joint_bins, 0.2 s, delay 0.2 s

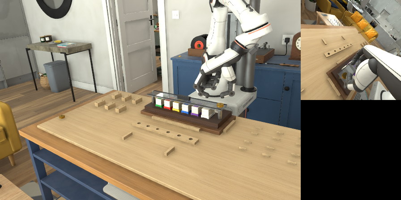R joints -41 9 101 -67 102 84, 504 213 974, -1 0 -100, 40 -92 0, 21, tips 23 37 155, 24 97 157, 9 62 105, -14 57 93, -30 56 85. Torso joints 407. Base. Camera 1372 619 1358, -71 -60 -37, -62 78 -7

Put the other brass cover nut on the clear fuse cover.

149 119 138 133 102 114 39 128 128 128 128 128 128 128 128 128 128 128 128 128 128 128 128 128 128 128
